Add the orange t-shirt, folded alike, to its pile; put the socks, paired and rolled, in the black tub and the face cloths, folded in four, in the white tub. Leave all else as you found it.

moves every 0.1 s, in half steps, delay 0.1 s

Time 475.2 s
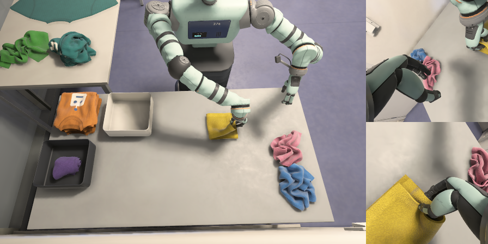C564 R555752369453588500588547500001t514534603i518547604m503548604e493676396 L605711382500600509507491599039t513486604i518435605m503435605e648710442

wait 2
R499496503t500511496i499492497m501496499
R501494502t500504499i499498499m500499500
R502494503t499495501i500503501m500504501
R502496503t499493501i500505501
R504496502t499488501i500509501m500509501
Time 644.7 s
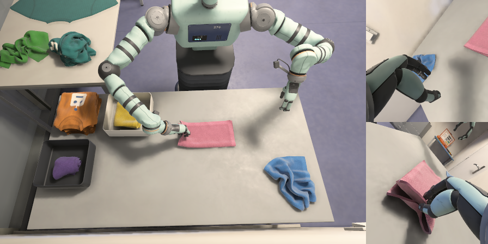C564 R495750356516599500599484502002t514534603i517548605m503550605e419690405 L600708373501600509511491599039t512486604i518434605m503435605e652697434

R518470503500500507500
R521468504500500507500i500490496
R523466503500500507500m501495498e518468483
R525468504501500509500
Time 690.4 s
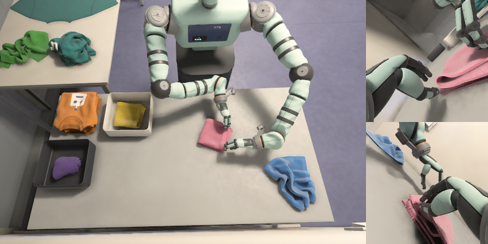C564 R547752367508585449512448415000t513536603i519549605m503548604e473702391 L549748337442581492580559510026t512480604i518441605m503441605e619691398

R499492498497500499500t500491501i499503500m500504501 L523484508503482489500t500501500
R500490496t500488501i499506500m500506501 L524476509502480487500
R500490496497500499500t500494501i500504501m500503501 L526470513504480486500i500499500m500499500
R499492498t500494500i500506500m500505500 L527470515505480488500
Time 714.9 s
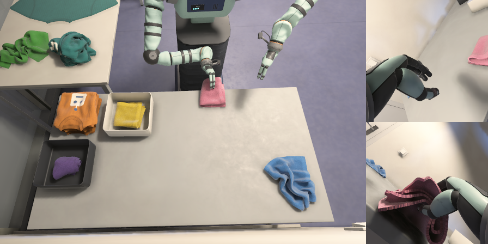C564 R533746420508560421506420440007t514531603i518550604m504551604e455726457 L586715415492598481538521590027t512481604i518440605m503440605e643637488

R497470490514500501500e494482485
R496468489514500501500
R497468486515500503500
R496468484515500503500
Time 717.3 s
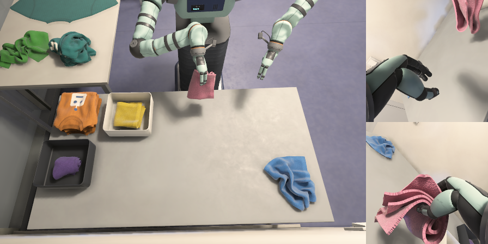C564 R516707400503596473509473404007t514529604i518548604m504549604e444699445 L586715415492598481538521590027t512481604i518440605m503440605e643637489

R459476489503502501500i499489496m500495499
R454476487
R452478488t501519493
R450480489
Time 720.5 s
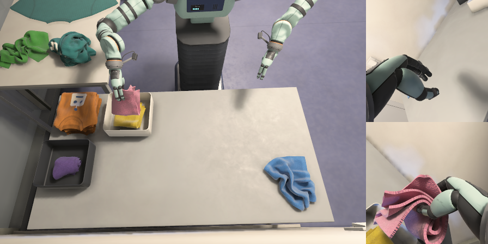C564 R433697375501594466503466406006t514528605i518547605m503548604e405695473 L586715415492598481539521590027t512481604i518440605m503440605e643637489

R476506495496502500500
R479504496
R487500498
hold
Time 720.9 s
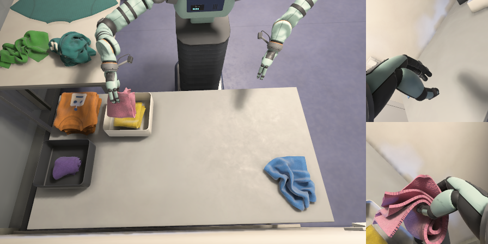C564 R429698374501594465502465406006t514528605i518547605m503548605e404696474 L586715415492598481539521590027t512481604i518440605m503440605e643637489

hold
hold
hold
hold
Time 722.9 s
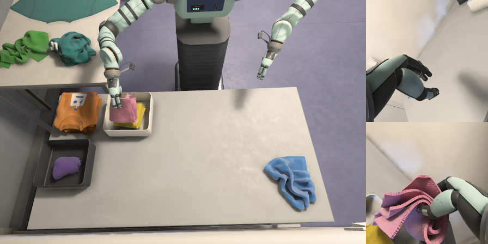C564 R429708373501593462502462407006t514529605i518547605m503548605e405702477 L586715415492598481539521590027t512481604i518440605m503440605e643637489

R500524500
R500524500498500501500
R498520501
R499510503
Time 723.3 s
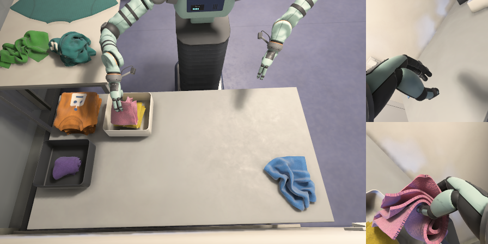C564 R428715373501592462503462408006t514529604i518547605m503548605e405705478 L586715415492598481539521590027t512481604i518440605m503440605e643637489

hold
hold
R501496502
hold
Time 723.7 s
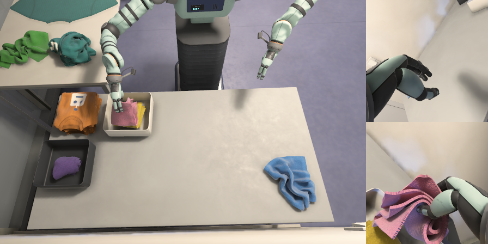C564 R428716373501592461502461408006t514529604i518547605m503548605e405706478 L586715415492598481539521590027t512481604i518440605m503440605e643637489

hold
hold
hold
R500502493496500500500
R501510486493500500500
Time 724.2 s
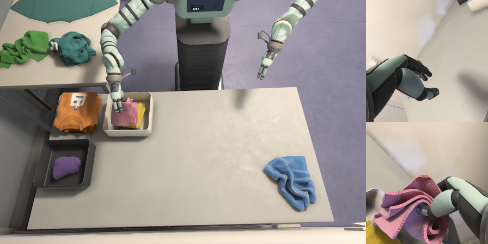C564 R428716372501592460502460408006t514529604i518548605m503548605e406706478 L586715415492598481539521590027t512481604i518440605m503440605e643637489

R499514487493500500500
R499514489493500500500
R499514494491500501500
R498514497491500501500
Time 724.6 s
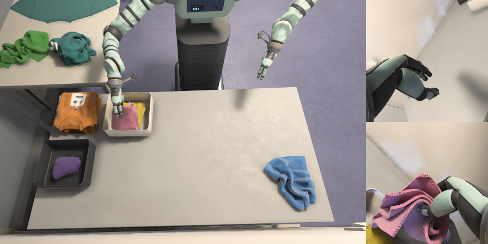C564 R428720369501589455502455411006t514529604i518548605m503548605e408710478 L586715415492598481539521590027t512481604i518440605m503440605e643637489

R500516500
R502516503
R501516506
R501516509
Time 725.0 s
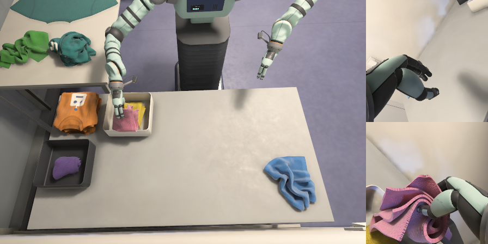C564 R428724369501588453502453412006t514529604i518548605m503548605e408713479 L586715415492598481539521590027t512481604i518440605m503440605e643637489

R500514512
R500510516502500499500
R500508521504500500500
R501508522
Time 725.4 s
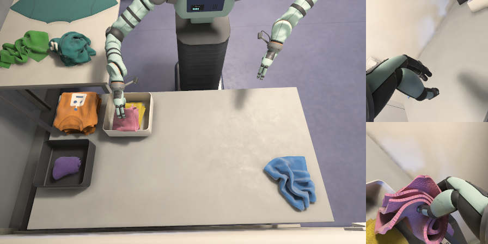C564 R428727372501589455502455411006t514529604i518548605m503548605e407714482 L586715415492598481539521590027t512481604i518440605m503440605e643637489

R500508523503500501500
R500506523503500501500
R500508523504500500500
R501508522506500499500
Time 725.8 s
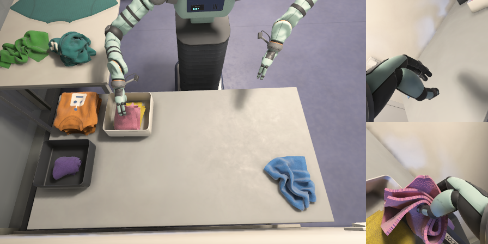C564 R428730376501590457502457410006t514529604i518548605m503548605e406715486 L586715415492598481539521590027t512481604i518440605m503440605e643637489

R501508522507500500500
R499506522507500500500
R499508522509500499500
R500508523507500500500
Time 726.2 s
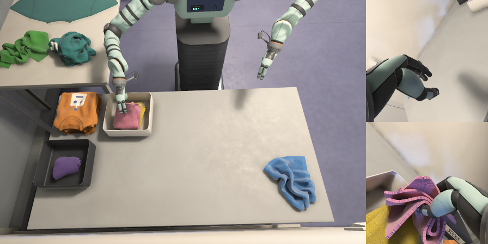C564 R427733381501592462502462408006t514529604i518548605m503548605e404714489 L586715415492598481539521590027t512481604i518440605m503440605e643637489

R500506523507500500500
R501506522507500500500
R501502513
hold
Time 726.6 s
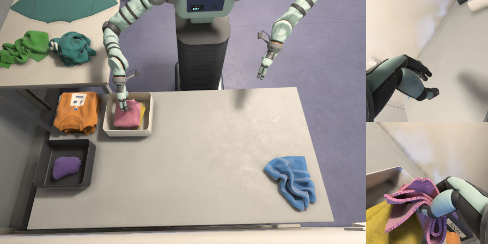C564 R427735385501594466502466406006t514529604i518547605m503548605e403713491 L586715415492598481539521590027t512481604i518440605m503440605e643637489

hold
hold
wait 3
R505496509503502501500
R511496515504504500500
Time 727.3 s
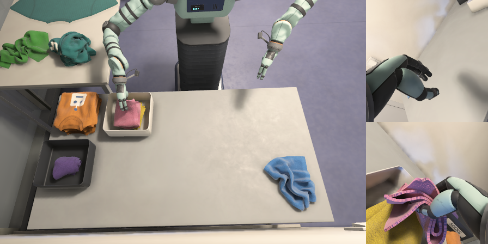C564 R427734385501594466502466406006t514529604i518547605m503548605e402713491 L586715415492598481539521590027t512481604i518440605m503440605e643637489

R512498516506504499500
R511498515507504500500
R511498515507504500500t501520492
R511500515507506500500
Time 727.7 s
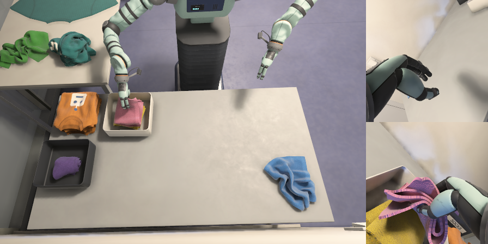C564 R430735388500595470499470405006t514529604i518547605m503548604e402713491 L586715415492598481539521590027t512481604i518440605m503440605e643637489

R511500515506506499500
R511500515506504499500
R511502515507504500500
R510504513507504500500
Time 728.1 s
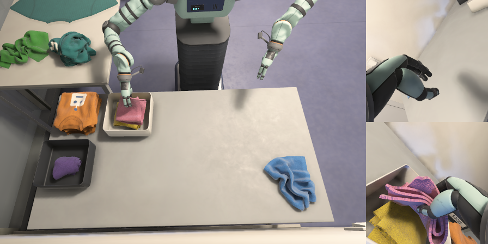C564 R432736391499597474496474403006t513528605i518547605m503548604e402713491 L586715415492598481539521590027t512481604i518440605m503440605e643637489

R508504514506504499500
R507504512506504499500
R505502509
hold
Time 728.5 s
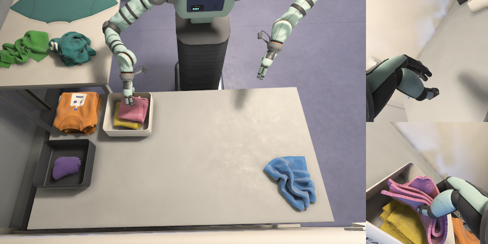C564 R434737393499598479492479402006t513528605i518547605m503548604e403713491 L586715415492598481539521590027t512481604i518440605m503440605e643637489

hold
hold
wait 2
R496502505504500500500
R490508506507500500500
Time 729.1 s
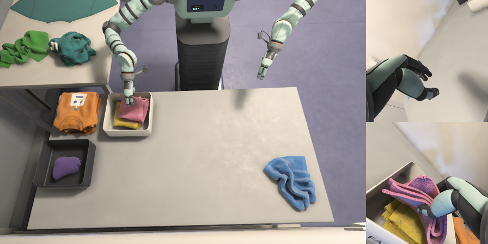C564 R434738394499598480492480402006t513528605i518547605m503548604e403713491 L586715415492598481539521590027t512481604i518440605m503440605e643637489

R490510506509498499500
R490512506509498499500
R490510503509498499500
R490510503509498499500
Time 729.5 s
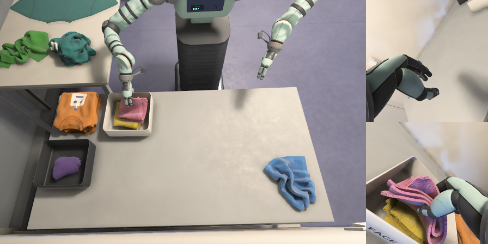C564 R431740395499599486493486401006t513528605i518547605m503548604e402712491 L586715415492598481539521590027t512481604i518440605m503440605e643637489

R492510502
R494510501
R493512500
R493512500500498500500
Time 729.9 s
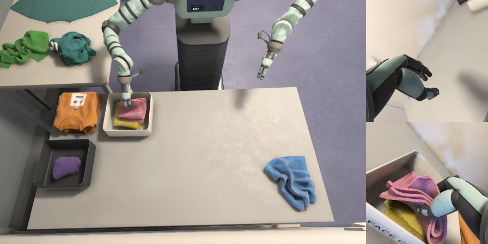C564 R430743395499599489494489401006t513528605i518547605m503548604e402712491 L586715415492598481539521590027t512481604i518440605m503440605e643637489

R496510500
R497508499500498500500
R496510498498498501500
R498510497496500500500
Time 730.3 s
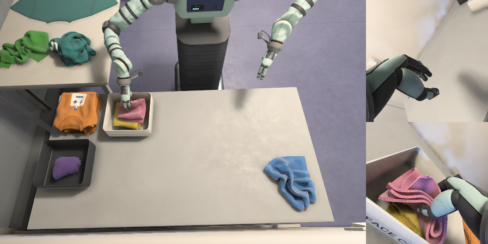C564 R428747394500599489496489401006t513528605i518547605m503548604e403714491 L586715415492598481539521590027t512481604i518440605m503440605e643637488

R500508496493500500500
R499508494493500500500
hold
R502500499498500501500
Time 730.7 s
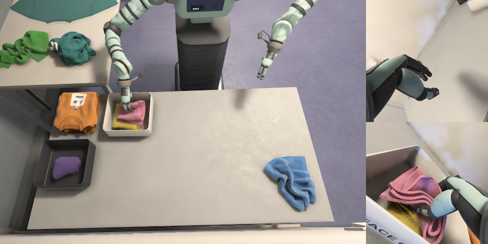C564 R428749393500599485496485401006t513528605i518547605m503548604e403716492 L586715415492598481539521590027t512481604i518440605m503440605e643637488

hold
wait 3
R499498503t501520493
R499498503503500501500t500513496i500495498m500498499
R500498504504500500500t500503499i500502500m500502500
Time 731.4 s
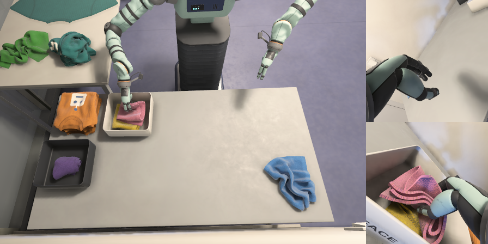C564 R428749393499599485496485401006t513528605i518547605m503548604e404716492 L586715415492598481539521590027t512481604i518440605m503440605e643637488

R501496506t499499500i500504501m500504501
R501496506502500499500t499495500i500508501m500507501
R501496506504500500500t499498499i500505500m500504500
R501494506507500500500t499496499i500506499m500506500
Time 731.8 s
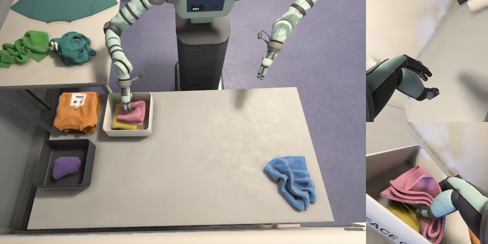C564 R428749393500599487496487401013t513526605i518552606m503552605e403715492 L586715415492598481539521590027t512481604i518440605m503440605e643637488

R501492506509500499500
R501490509512498500500t499497500i500504500m500504501
R501486509512498500500t500499500i500501500
R501486509512498500500t501504500i500499500m500499500
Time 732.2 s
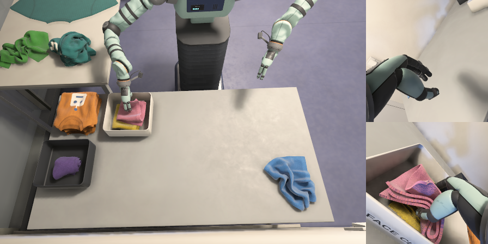C564 R428748395499600495496495400023t512522604i518558605m503558605e402712490 L586715415492598481539521590027t512481604i518440605m503440605e643637488

R501484511512500500500t501511498i500494499m500496499
R501482511511500499500t502517496i500490498m500494498
R501482511511498499500t501513496i500492498
R501482511509498499500t500506498i500496499
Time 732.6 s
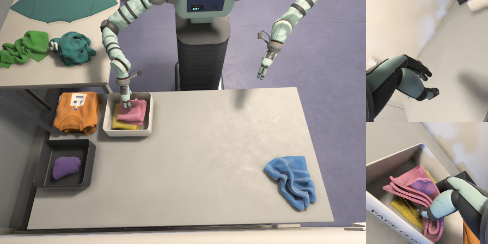C564 R429745397500600502497502400012t513530603i518554604m503555605e402709488 L586715415492598481539521590027t512481604i518440605m503440605e643637489

R501480511507498500500t500501500i500498500m500498500e500494493
R504476511504498500500t500499500i500499500m500499500
R504474511504498500500t500499501i499500500
R503472510504500500500t500499501
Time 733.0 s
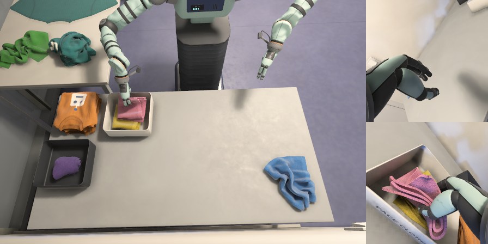C564 R429741399500600508499508400011t513530603i518554605m503554605e401706487 L586715415492598481539521590027t512481604i518440605m503440605e643637489

R504470507504500500500t500499501
R503468505504498500500t500498500i500501500m501500500
R505466504504498500500t500496500m500502500
R504464502504498500500t500494500i501503500m500503500
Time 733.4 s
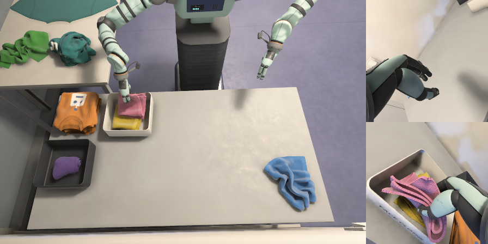C564 R430735400500599511499511401014t513528604i517555605m504554605e400701485 L586715415492598481539521590027t512481604i518440605m503440605e643637489

R502464503507498500500t500494500
R502460503507498500500t500495500m500502500
R504458502504498500500i500501500m500502500
R504456502504498500500
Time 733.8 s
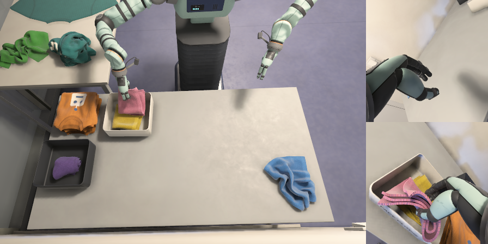C564 R430727401500599516501516401023t513521604i518557605m503557605e400696482 L586715415492598481539521590027t512481604i518440605m503440605e643637489

R504456502504498500500i500501500
R504454502504498500500
R502454503504498500500
R501470502504500500500
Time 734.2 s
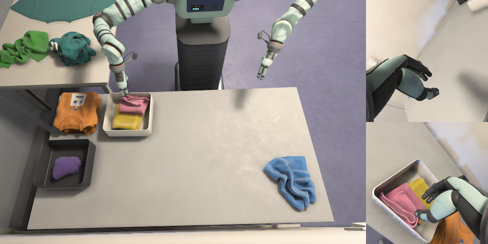C564 R431718401500598519502519402025t513520604i518558605m503558605e400690480 L586715415492598481539521590027t512481604i518440605m503440605e643637489

R501488502
hold
hold
hold
hold
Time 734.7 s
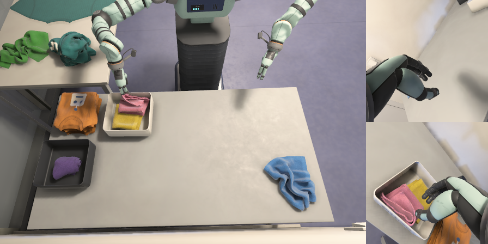C564 R431715401500598521502521402025t513520604i518558605m503558605e400689479 L586715415492598481539521590027t512481604i518440605m503440605e643637489

R501506490503500501500t500498500i500502500m500502500
R500516477505502501500t500496500i500504500m500504500
R499518470507502500500
R498518473507502500500t500497500m500503500
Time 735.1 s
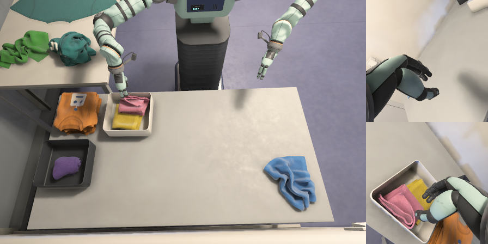C564 R431718398500597524501524403030t513518604i518561605m503561605e402690476 L586715415492598481538521590027t512481604i518440605m503440605e643637489

R499518475507502500500t500497500i500503500m500503500
R498516473507502500500t500497500m500503500
R498516473507502500500t500496500i500504500m500503500
R499518475505502501500m500503500
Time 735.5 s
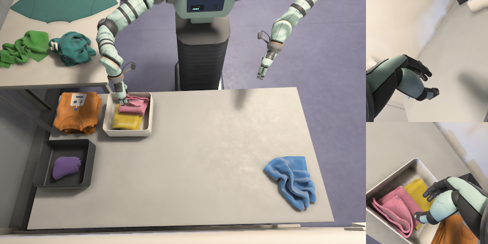C564 R430723391500595531500531405037t513514604i518564605m503565605e409693467 L586715415492598481539521590027t512481604i518440605m503440605e643637489

R498518473505502501500t500496500i500503500m500503500
R500518472506502499500
R500518472506504499500t500496500i500503500m500503500
R499516478505502501500
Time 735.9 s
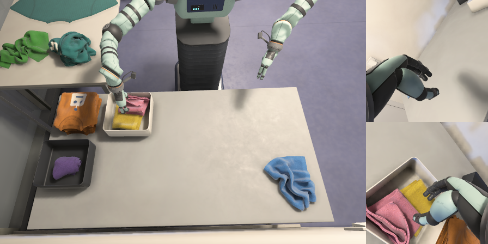C564 R430728384502593536498536407044t512511604i518567605m503568605e415694461 L586715415492598481539521590027t512481604i518440605m503440605e643637489

R499508487
hold
hold
hold
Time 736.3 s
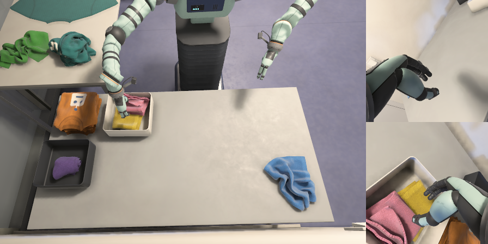C564 R430729382501593537498537407048t512509604i518569605m503569605e418694459 L586715415492598481539521590027t512481604i518440605m503440605e643637489

hold
hold
R499496503
hold
R499496503
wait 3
R500496504 B501500500
R501496509 B503500500
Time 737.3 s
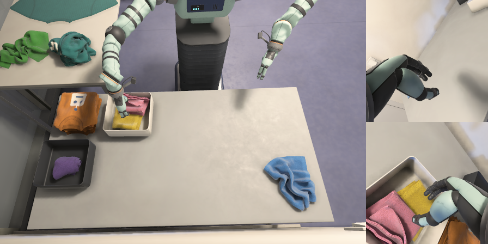C564 R430729382501593537498537407048t512509604i518569605m503569605e417694459 L586715415492598481539521590027t512481604i518440605m503440605e643637489

R499498514 B506500500
R498498517 B508500500
R499498519502502499500 B510500500
R500498523 B511500500
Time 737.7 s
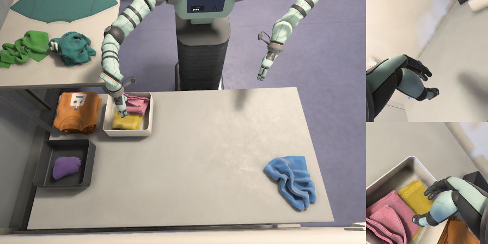C564 R430729382501593537498537407048t512509604i518569605m503569605e415694458 L586715412492598481539521590027t512481604i518440605m503440605e643637485

R500496528500500500500 B512500500
R500496532e486510520 B514500500
R500496532 B515500500
R501498530 B515500500
